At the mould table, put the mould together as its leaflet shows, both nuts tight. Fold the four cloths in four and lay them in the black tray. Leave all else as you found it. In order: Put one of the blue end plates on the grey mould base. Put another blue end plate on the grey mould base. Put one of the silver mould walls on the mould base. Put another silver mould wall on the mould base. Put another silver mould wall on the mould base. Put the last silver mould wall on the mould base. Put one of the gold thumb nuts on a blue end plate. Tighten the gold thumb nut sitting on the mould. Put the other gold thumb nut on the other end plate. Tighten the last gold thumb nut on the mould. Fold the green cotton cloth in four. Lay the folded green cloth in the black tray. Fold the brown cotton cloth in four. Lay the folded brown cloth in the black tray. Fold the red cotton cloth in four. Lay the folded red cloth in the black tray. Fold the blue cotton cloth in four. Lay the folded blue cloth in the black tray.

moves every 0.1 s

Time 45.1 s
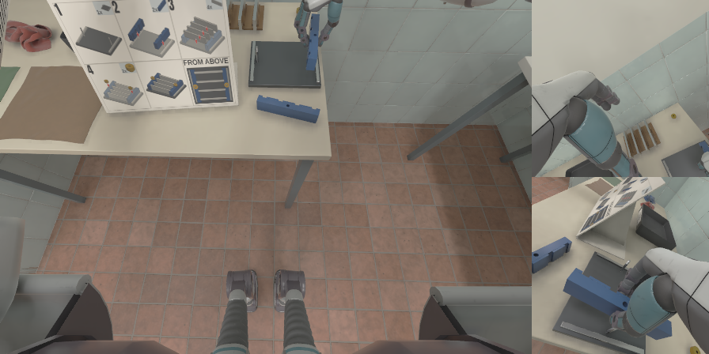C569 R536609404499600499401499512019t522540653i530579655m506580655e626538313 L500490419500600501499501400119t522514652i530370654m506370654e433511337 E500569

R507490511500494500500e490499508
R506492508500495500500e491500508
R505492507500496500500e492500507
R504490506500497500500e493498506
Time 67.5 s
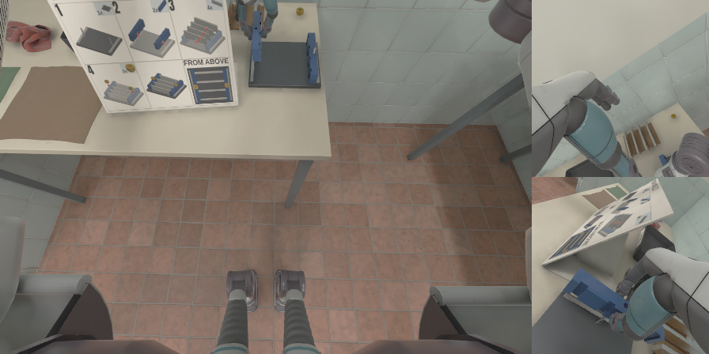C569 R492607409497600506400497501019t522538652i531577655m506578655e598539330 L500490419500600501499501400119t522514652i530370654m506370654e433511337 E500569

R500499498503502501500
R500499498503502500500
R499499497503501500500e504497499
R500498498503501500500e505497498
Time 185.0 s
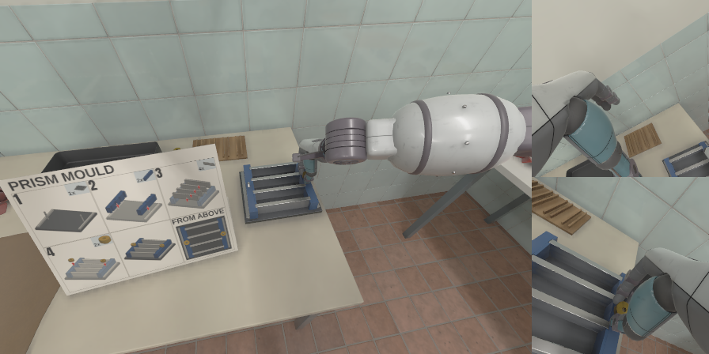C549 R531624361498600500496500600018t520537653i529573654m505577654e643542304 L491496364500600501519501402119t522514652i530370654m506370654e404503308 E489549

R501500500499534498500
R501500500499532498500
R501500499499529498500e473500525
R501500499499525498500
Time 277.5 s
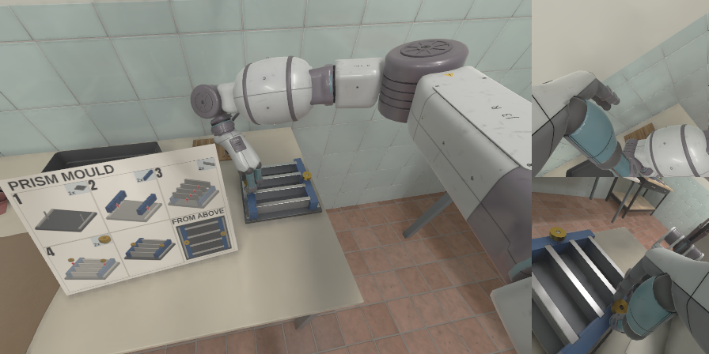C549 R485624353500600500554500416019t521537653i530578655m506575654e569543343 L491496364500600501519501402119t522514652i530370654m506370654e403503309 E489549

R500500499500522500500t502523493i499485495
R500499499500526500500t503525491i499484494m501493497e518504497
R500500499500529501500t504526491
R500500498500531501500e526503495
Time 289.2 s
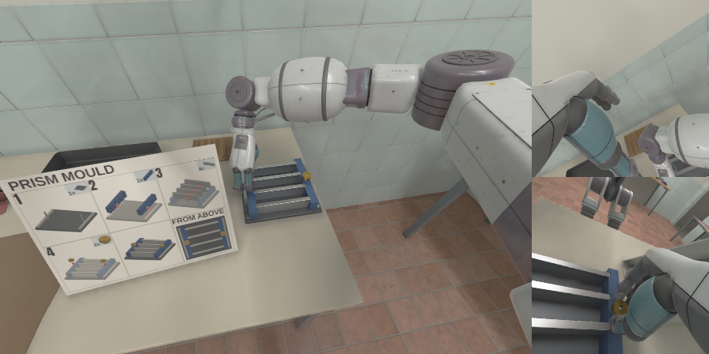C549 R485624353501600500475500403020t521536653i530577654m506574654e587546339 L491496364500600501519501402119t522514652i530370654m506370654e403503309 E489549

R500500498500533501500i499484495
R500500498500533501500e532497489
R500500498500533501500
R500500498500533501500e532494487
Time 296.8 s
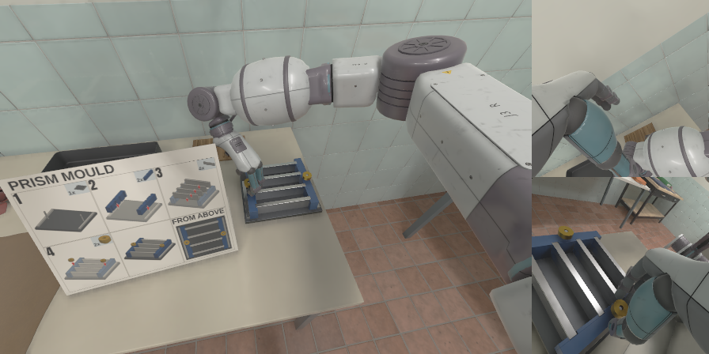C549 R485624353500600500564500423035t521530653i529585654m506585654e567542343 L491496363500600501519501402119t522514652i530370654m506370654e404503309 E489549

hold
hold
Rt501503500i500496500m500496500
hold
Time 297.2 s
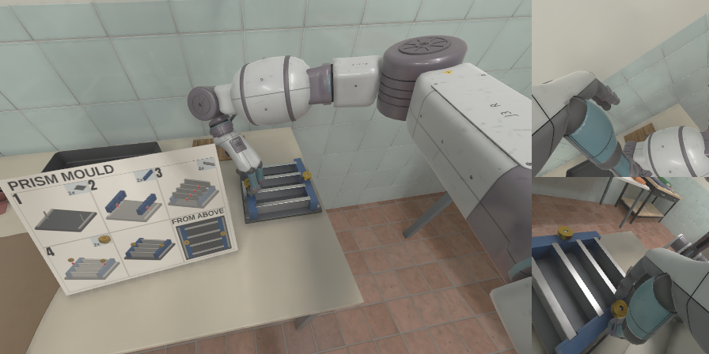C549 R485624353500600500563500423034t521530653i529585654m506584654e567542343 L491496363500600501519501402119t522514652i530370654m506370654e403503309 E489549

Rt500503500i500496500m500496500
Rt500503500i500495500m500496500
Rm500496500
Rt500503500i501500500m500496500
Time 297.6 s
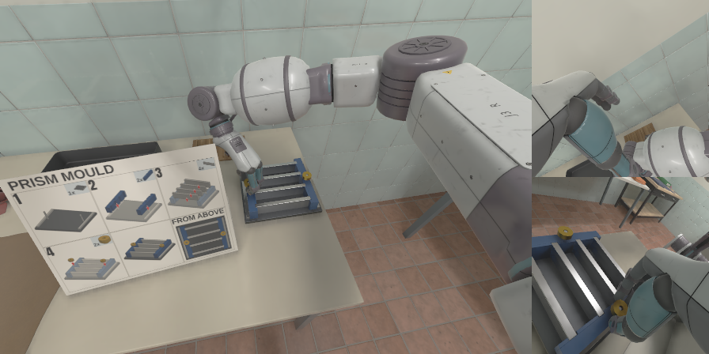C549 R485624353500600500563500422025t521534653i529580655m506579654e567542343 L491496363500600501519501402119t522514652i530370654m506370654e403503309 E489549

Rt500498501m500496501
Ri500501500m500496501
Rm500495500
Rm500494499
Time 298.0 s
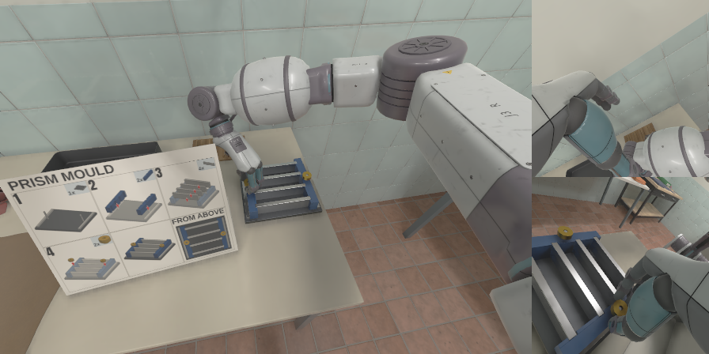C549 R485624353500600500563500422025t521532654i530581655m506574655e567542343 L491496364500600501519501402119t522514652i530370654m506370654e403503309 E489549

Rt501510498i500494498m500497498
Rt502520495i500488497m500494497
Rt503528491i500483494m501492495
Rt502521494i500487496m501493497
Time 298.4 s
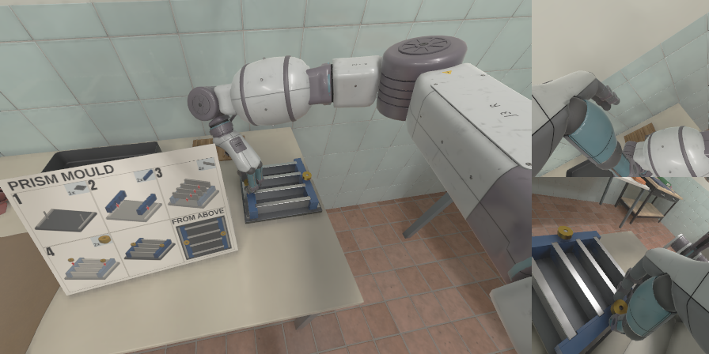C549 R485624353500600500563500422018t522537653i530578654m506573654e567542343 L491496363500600501519501402119t522514652i530370654m506370654e404503309 E489549

Rt501517495i499489496m500494497
Ri499489497
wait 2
R500500500500505500500
R500500500500511500500
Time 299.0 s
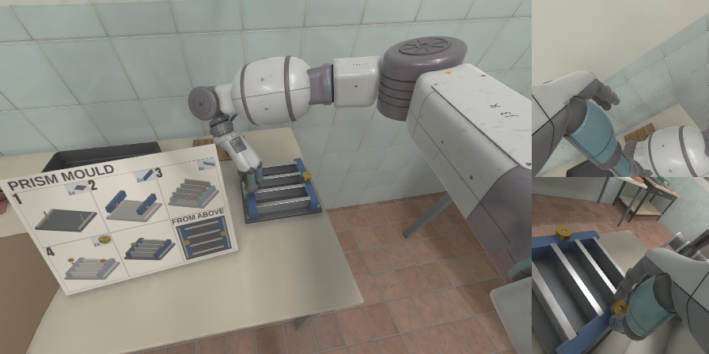C549 R485624353500600500560500420018t521537653i530579654m505573654e568542343 L491496363500600501519501402119t522514652i530370654m506370654e404503309 E489549

R500500500500517500500e508501499
R500500500500520500500
R500500500500523500500
R501500499500526501500t502518495i499488496
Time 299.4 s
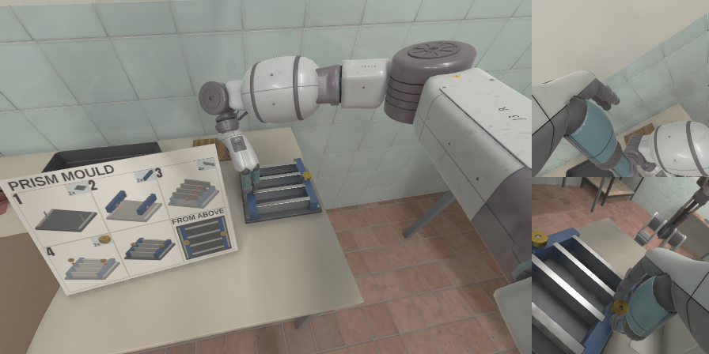C549 R485624353501600500534500406018t521537653i530579654m505573654e572543343 L491496364500600501519501402119t522514652i530370654m506370654e403503309 E489549

R501500499500529501500t502516495i499489496m501495498e524504496
R501500499500532501500
R500500499500533500500t503520494i500488496m501494498e528502494
R500500499500533500500t503522493i500486496m501493497
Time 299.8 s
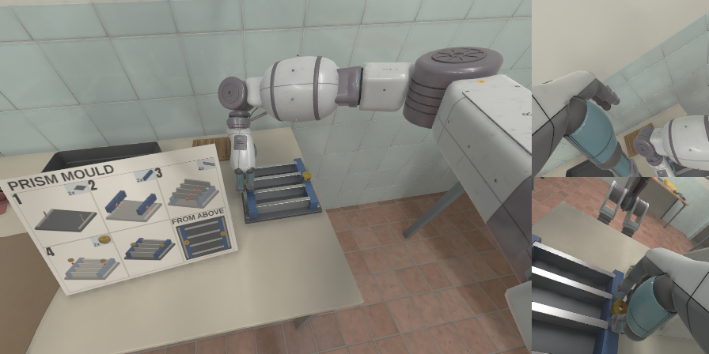C549 R485624353501600500491500400019t521536653i530578654m506572654e582545341 L491496364500600501519501402119t522514652i530370654m506370654e403503309 E489549

R500500499500532501500t504525492i500485495e530501492
R501500499500532501500
R501500499500533501500e534499489
R500500498500533501500t504525492m500493497
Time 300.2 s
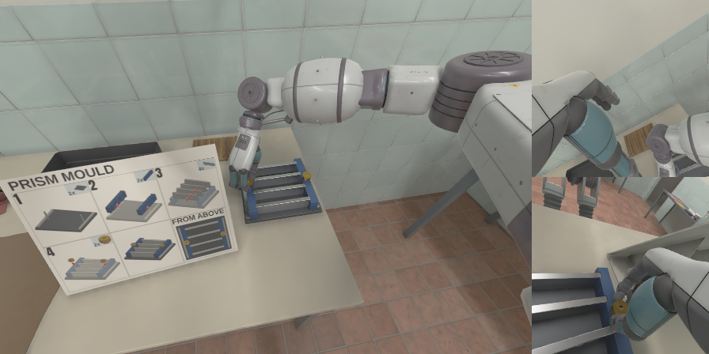C549 R485624353501600500448501414018t521536653i531578654m506572654e593545337 L491496364500600501519501402119t522514652i530370654m506370654e403503309 E489549

R500500498500533501500e532496488
R500500498500533501500
R500500498500533501500e530492487
R500500497500533501500
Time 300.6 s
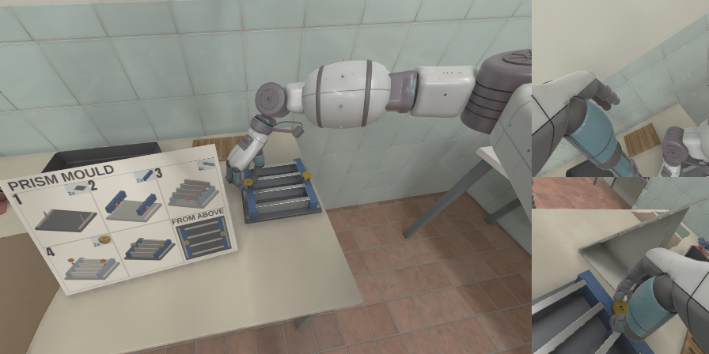C549 R485624353501600500416501446018t521536653i531577654m505572654e605543332 L491496364500600501519501402119t522514652i530370654m506370654e403503309 E489549

R500500497500532501500e525486488
R499500497500532501500
R499500497501532501500
R499500497501531501500e511475493
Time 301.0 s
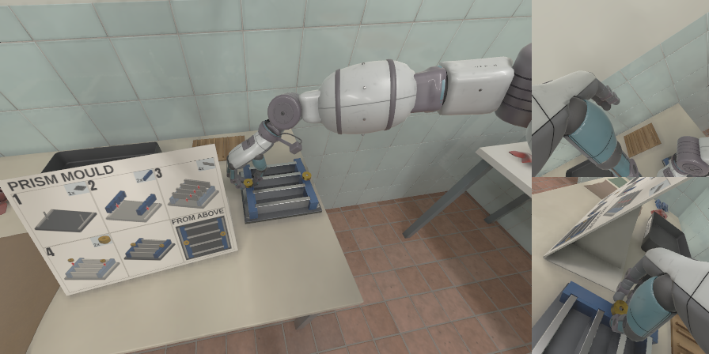C549 R485624353500600500401500489018t520536653i530577654m505572654e613537328 L491496364500600501519501402119t522514652i530370654m506370654e403503308 E489549

R499500497500529501500
R499500497500527500500e505487496
R499500496500527500500e511511494
R499500496501529500500t506526491e514527493
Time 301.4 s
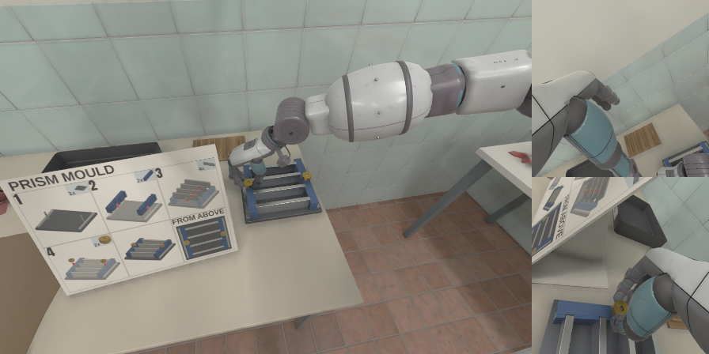C549 R485624353500600499404500527018t519536653i530577654m505573654e616532326 L491496364500600501519501402119t522514652i530370654m506370654e403503308 E489549

R499500497501531500500e509529495
R498500497501532500500
R498500497501532500500t507525492
R497500497501532500500e491517505
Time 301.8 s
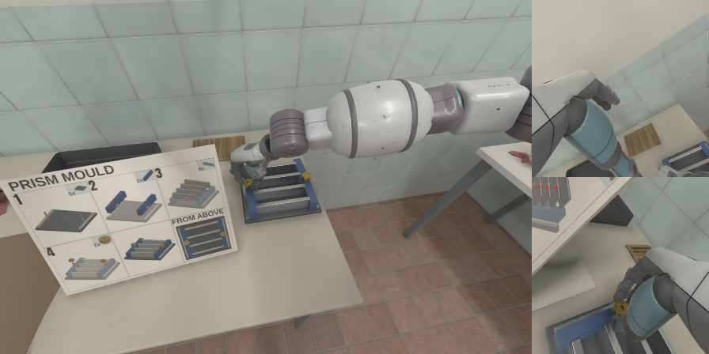C549 R485625353499600499425500566018t520537652i531578654m505573654e618542325 L491496364500600501519501402119t522514652i530370654m506370654e403503309 E489549

R497500498501531499500
R497500498501528499500
R497500498501525499500
R497500498501521499500e482506510
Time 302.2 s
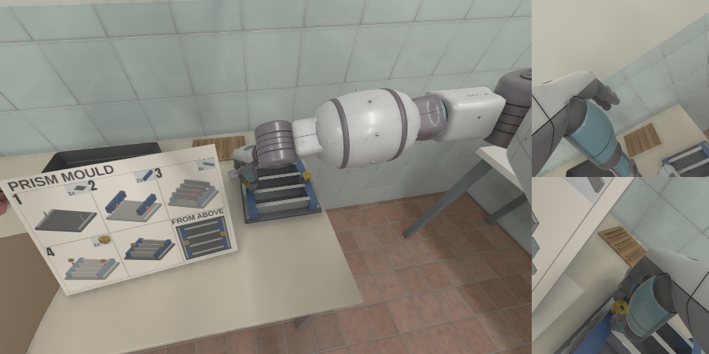C549 R485624353499600500455500589018t521537652i531578654m505573654e613548328 L491496364500600501519501402119t522514652i530370654m506370654e403503309 E489549

R497500498500518499500
R497500498500514499500
R497500498500510499500
hold
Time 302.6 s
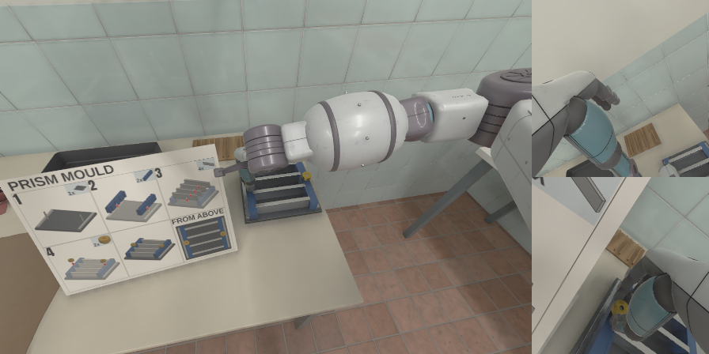C549 R485624353499600500472500596018t521537652i531578654m505573654e608549330 L491496364500600501519501402119t522514652i530370654m506370654e403503309 E489549

hold
Rt506521494i499487496m501493498
Rt502509498i499494499m500497499
Rt500499500i500501500m500500499
Rm500501500
hold
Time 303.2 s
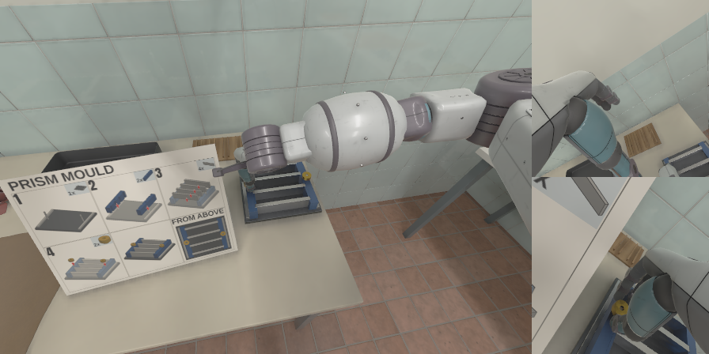C549 R485624353500600500472500596022t520535653i530580654m505574654e608549331 L491496364500600501519501402119t522514652i530370654m506370654e403503309 E489549

Rt501500500i500501500m500501500
Rt501498500i500502500m500501499
Rt501494500i500507500m501506499
Rt501494500m501511499
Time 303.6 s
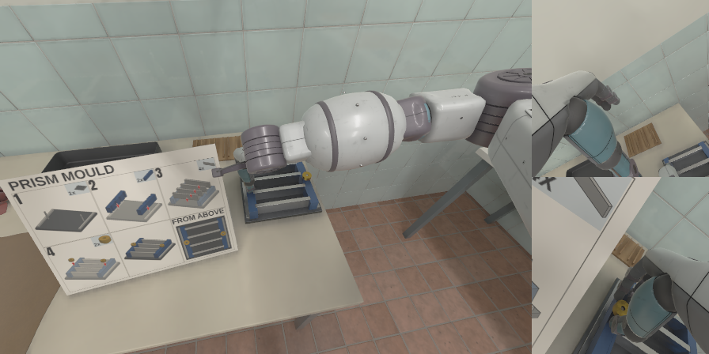C549 R485624353500600500472500596027t521533653i530582654m505578654e608549331 L491496364500600501519501402119t522514652i530370654m506370654e403503309 E489549

Rt501497501i500504501m501511500
Rm501506500
Rt500501500i499499500m500500501
Rt500501500
hold
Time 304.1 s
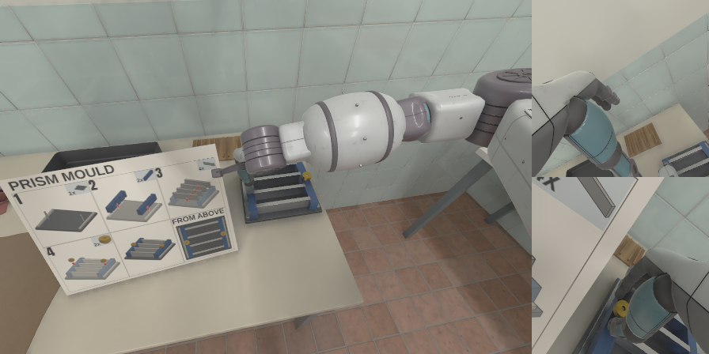C549 R485624353500600500472500596035t521530653i530585654m506586655e607549331 L491496364500600501519501402119t522514652i530370654m506370654e403503309 E489549

Rm500499500
hold
R500500500500498500500
R500500500500491500500
R501500500500483500500
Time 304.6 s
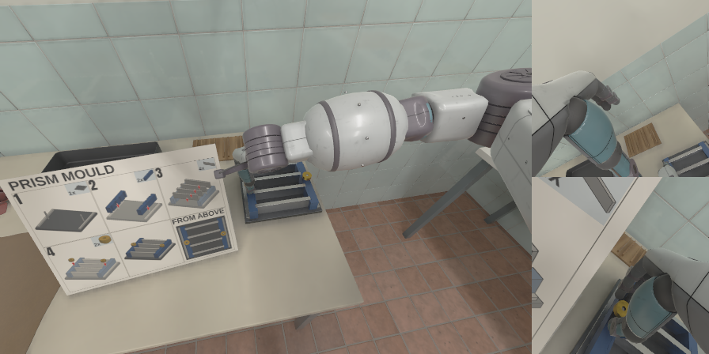C549 R485624353500600500464500593035t521530653i530585654m506586655e609549330 L491496364500600501519501402119t522514652i530370654m506370654e404503309 E489549

R501500500500477501500e518490491
R501500499500472501500
R500500499500468501500
R501500500499465501500e518485490
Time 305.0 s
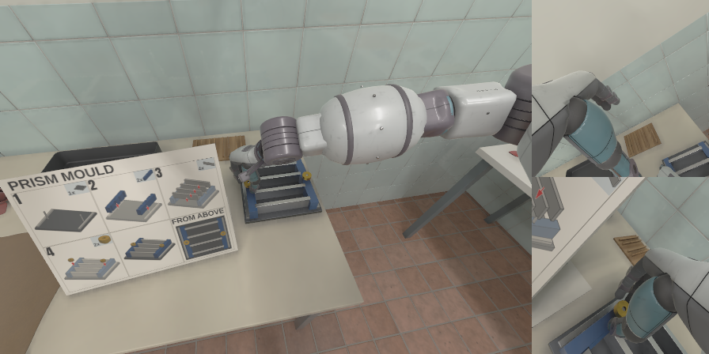C549 R484624352501600501431500572035t521531653i529585654m506586655e615545327 L491496363500600501519501402119t522514652i530370654m506370654e403503309 E489549

R501500500499464501500
R501500501499465501500e505477497
R500500500499467501500e499473501
R500499502499470501500e495475503
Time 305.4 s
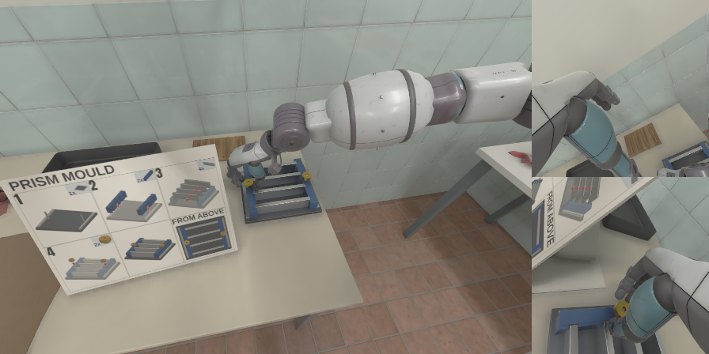C549 R485625352501600501405501532034t522531653i529585654m506586655e618536326 L491496364500600501519501402119t522514652i530370654m506370654e403503309 E489549

R500500501499472501500
R500500501499472501500e496505503
R500500501499471501500e497529502
R500500501499470501500e497544501
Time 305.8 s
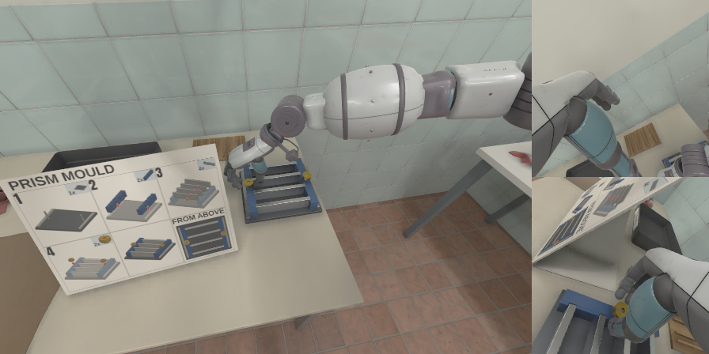C549 R485624352500600501400500493034t521531653i529585654m506586655e616537327 L491496364500600501519501402119t522514652i530370654m506370654e404503309 E489549

R501500501499466500500e490542504
R501500500499461500500
R500500500499457500500
R499500500499455500500e463511517
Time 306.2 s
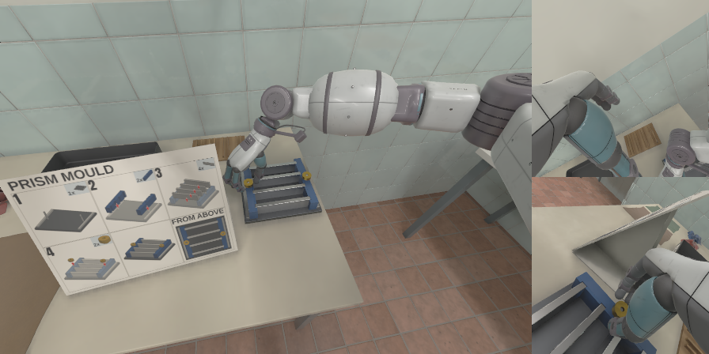C549 R485624352499600501418499443034t521531653i529585654m506586655e610551329 L491496364500600501519501402119t522514652i530370654m506370654e403503309 E489549

R499500501499455499500
R500499501500455499500e455501519
R500500501500455499500
R500500501500455499500e454497516
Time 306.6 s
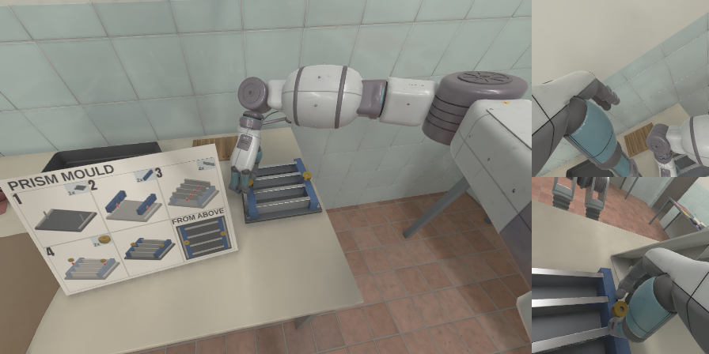C549 R486624352498600500467500406034t521531653i529585654m506586655e594553336 L491496364500600501519501402119t522514652i530370654m506370654e403503309 E489549

R499499501500456498500e455490514
R499500501500457498500e456485513
R499500500500459498500
R499500501500463498500e467492507
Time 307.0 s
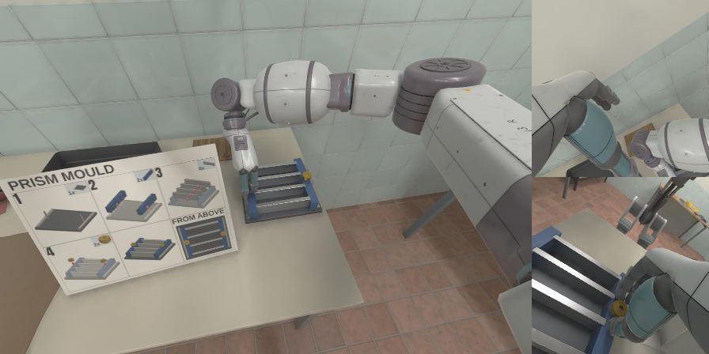C549 R486624353499600499524500403034t521531653i529585654m506586655e579549341 L491496364500600501519501402119t522514652i530370654m506370654e404503309 E489549

R500500501501468498500
R500500501501472499500e478488504
R500500500501477499500e481480504
R500499500501482499500e484478503
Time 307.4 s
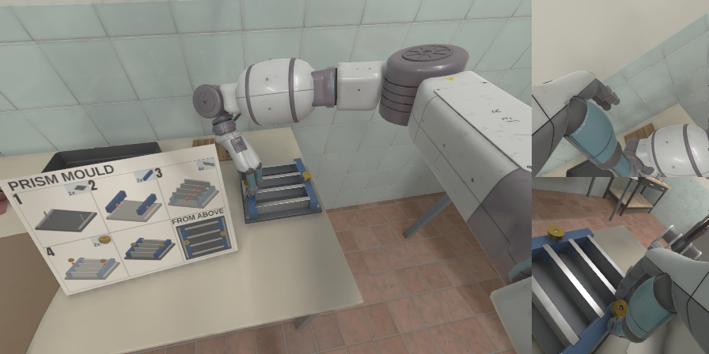C549 R485624353499600500557500418034t522531653i529585654m506586655e570545343 L491496364500600501519501402119t522514652i530370654m506370654e403503309 E489549

R500500500500488499500
R500500500
hold
hold
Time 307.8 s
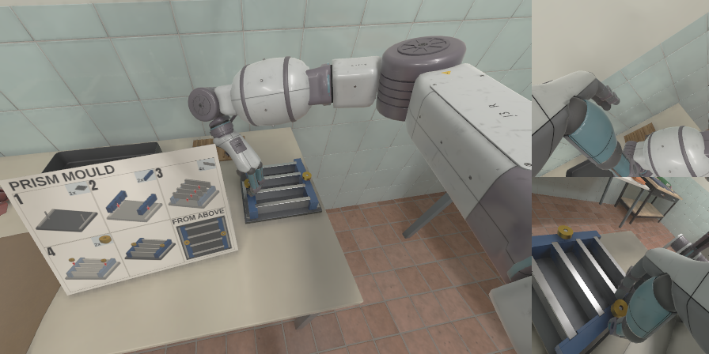C549 R485625353500600500563500422034t521531653i529585654m506586655e567542343 L491496364500600501519501402119t522514652i530370654m506370654e403504309 E489549

hold
Rt500502500i500499500m500498500
Rt500505500i500496500m500495500
Rt500505500m500495500
Rt500505500i500496500m500495500
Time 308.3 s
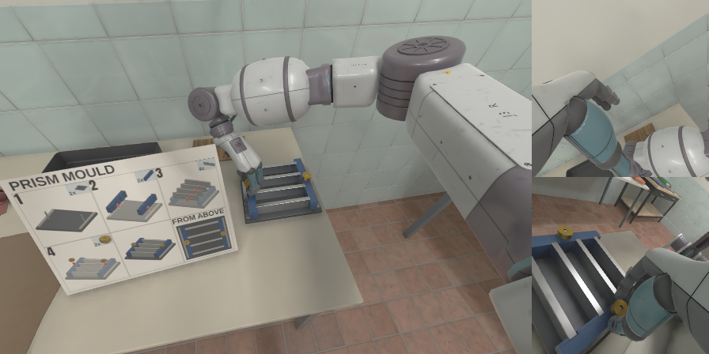C549 R485625353500600500563500422028t522534653i529582654m506582655e567542343 L491496364500600501519501402119t522514652i530370654m506370654e403503309 E489549

Rt500499500i500496500m500495500
Ri500496501m500495500
Ri500501500m500495500
Rm500495500
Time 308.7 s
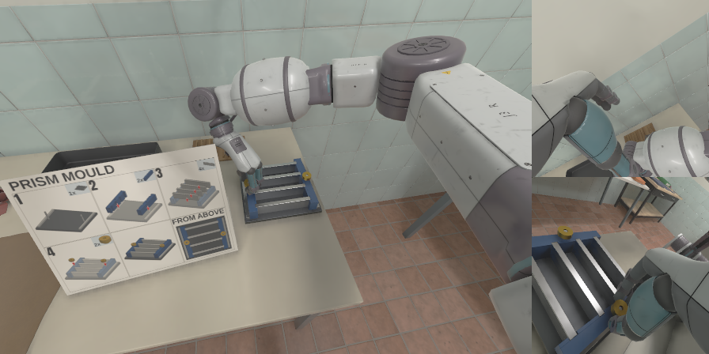C549 R485625353500600500563500422025t521533654i529579655m506576655e567542343 L491496364500600501519501402119t522514652i530370654m506370654e403503309 E489549

Rt500508499i500495499m500498499
Rt501517496i500488497m500496497
hold
Rt501518495i500489496m500494497
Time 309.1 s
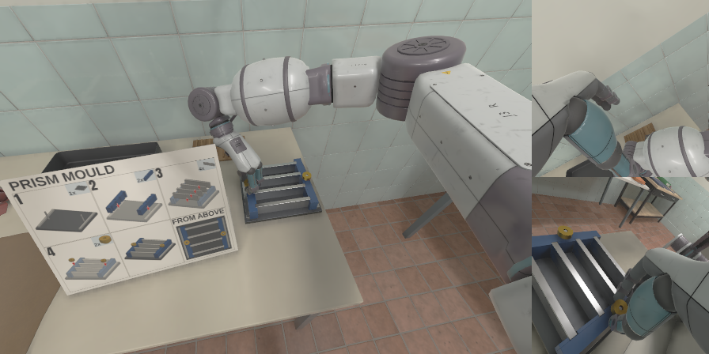C549 R485625353500600500563500422020t522536653i530578654m505575654e567542343 L491496364500600501519501402119t522514652i530370654m506370654e403503309 E489549

Rt501518495i500488497
hold
Rt502518495i499488496m501495498
Ri499488496
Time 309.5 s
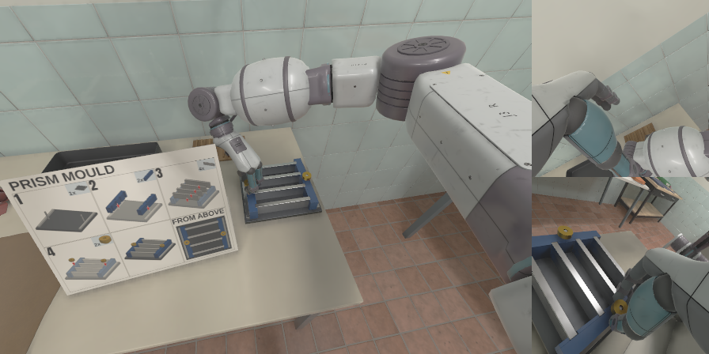C549 R485625353500600500563500422019t521536653i530578655m505574654e567542343 L491496364500600501519501402119t522514652i530370654m506370654e403503309 E489549

R500500500500503500500
R500500500500508500500
R500500500500514500500
R500500500500518500500e511502499
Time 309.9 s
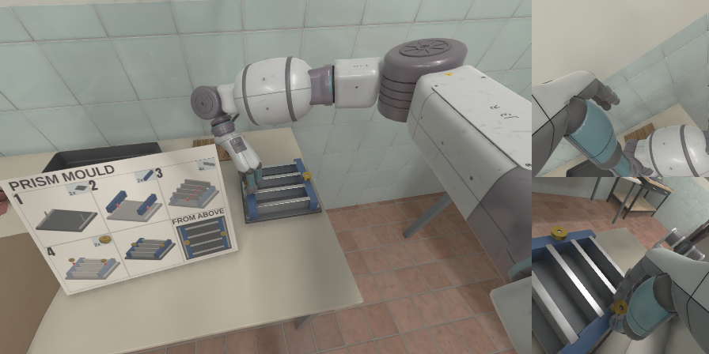C549 R485625353500600500555500416019t521536653i530577654m506575654e569543343 L491496364500600501519501402119t522514652i530370654m506370654e403503309 E489549

R500500499500522500500
R500500499500525500500
R500500499500528500500e522504496
R500500499500531501500t503518495m500496499
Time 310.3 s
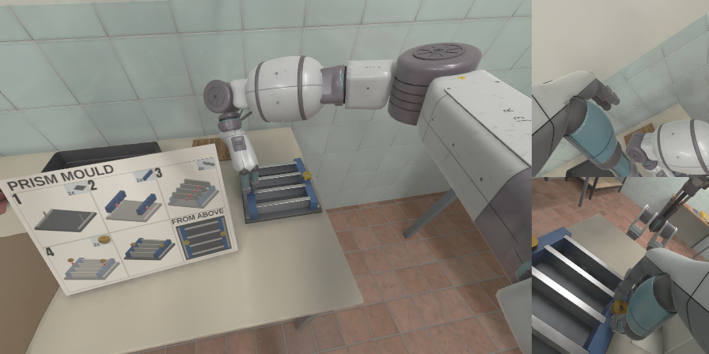C549 R485624353501600500524500403019t521536653i530577654m506574654e575544342 L491496363500600501519501402119t522514652i530370654m506370654e403503308 E489549

R500500499500532501500t503519494i499487496e529502494
R500500499500533501500t503518495i499488496
R500500499500533501500t504521494i499487496
R500500498500533501500t504524493i499485495m501495498e532501491
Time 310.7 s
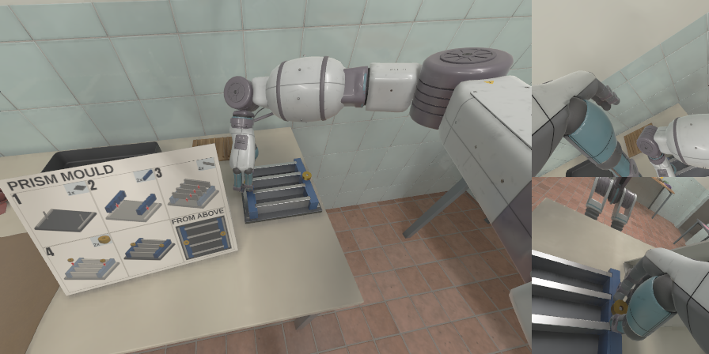C549 R485624353501600500478500402019t521536653i530577654m505574654e586545339 L491496363500600501519501402119t522514652i530370654m506370654e403503308 E489549

R500500498500532501500t504522493i499487495m501496498
R500500498500532501500t504524492i499486495m501495498
R500500498500532501500t505527491i499484494e532498488
R500500498500533501500
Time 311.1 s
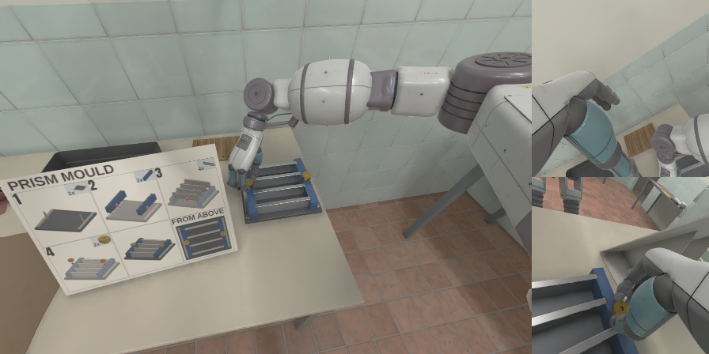C549 R485624353501600500438501422019t520536653i530576654m506574654e599545335 L491496364500600501519501402119t522514652i530370654m506370654e403503308 E489549

R499499498500533501500e529492488
R499500498500533501500
R499500498500532501500e525487488
R499499498500532501500
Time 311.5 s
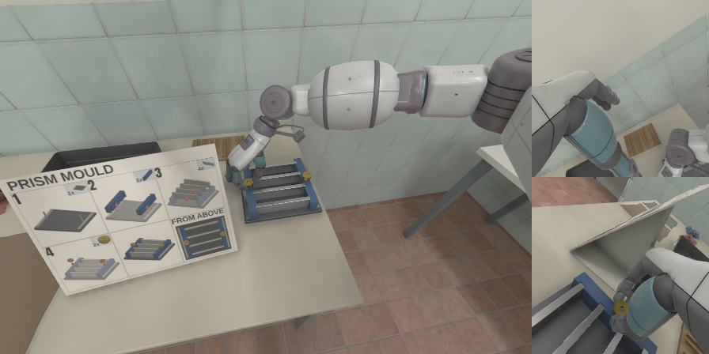C549 R485624353501600500410500457019t520536653i530576654m506574654e609541330 L491496364500600501519501402119t522514652i530370654m506370654e403503308 E489549

R499500498501532500500
R499500498501532500500e512476493
R499500498501530501500
R498500498500528501500
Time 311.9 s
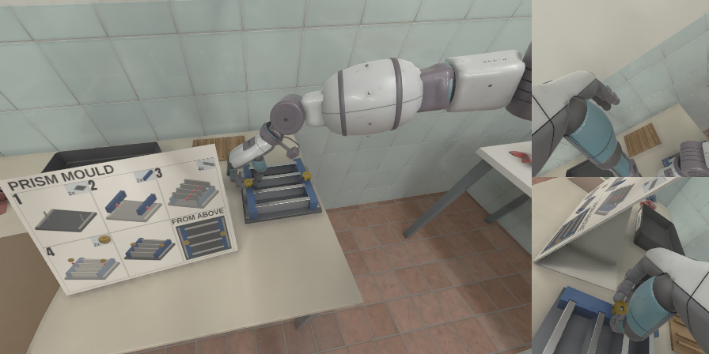C549 R485624353500600500400500500019t520536653i530576654m506574654e614532327 L491496364500600501519501402119t522514652i530370654m506370654e403503309 E489549

R499500497500526500500e509498495
R498500497500527499500t507527491m500494498e510522495
R499500498501530499500
R499500498501532500500
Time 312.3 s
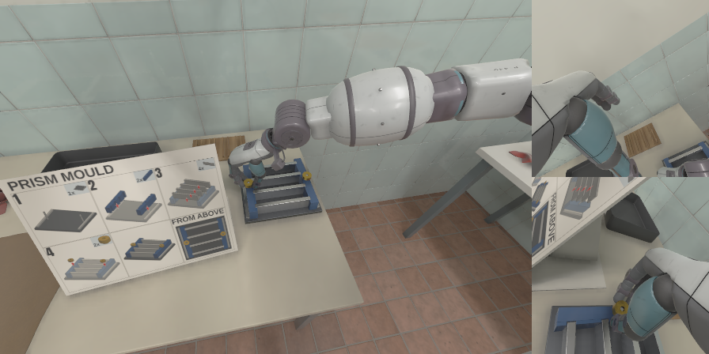C549 R485624352500600499408501538018t520537653i530576654m505575654e618536325 L491496364500600501519501402119t522514652i530370654m506370654e403503308 E489549

R498500499502532500500
R498500499501532500500
R498500499501532499500
R498500499501529499500
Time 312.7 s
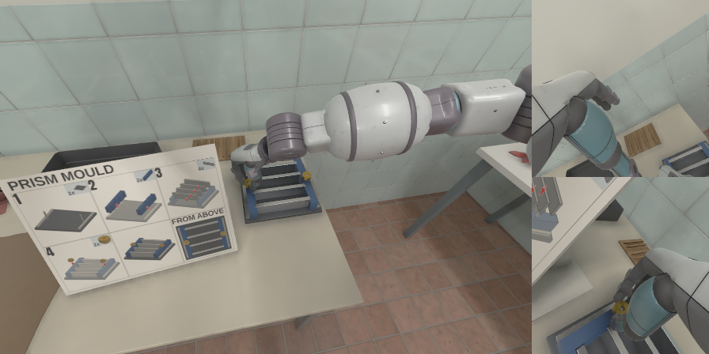C549 R485624353499600499433500575018t521537653i530576654m505575654e617544326 L491496363500600501519501402119t522514652i530370654m506370654e403503309 E489549

R498500499501526499500t507525492e483511509
R499500499501523499500
R499500499501520499500
R498500499501516499500e485505508
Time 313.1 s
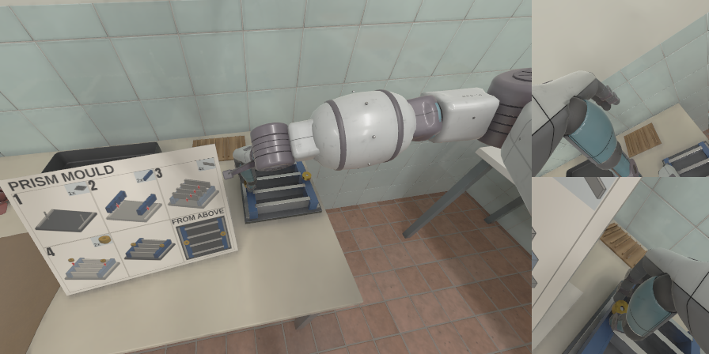C549 R485625353499600500461500592018t522537653i530576654m505575654e611549329 L491496364500600501519501402119t522514652i530370654m506370654e403503309 E489549

R498500499500512499500
R498500499500507499500
hold
hold
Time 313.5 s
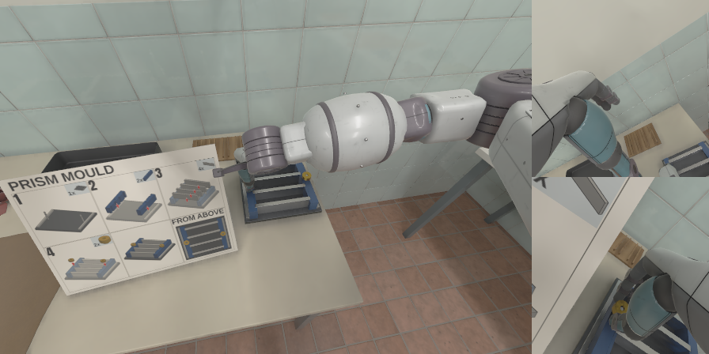C549 R485625353499600500473500596018t522537653i530576654m505575654e608550330 L491496364500600501519501402119t522514652i530370654m506370654e403503309 E489549

Rt505520494i500487496m501494498
Rt502508498i500495498m500498499
Rt500499500i500501500m500501500
hold
Rt500499500m500501500
Ri500501500
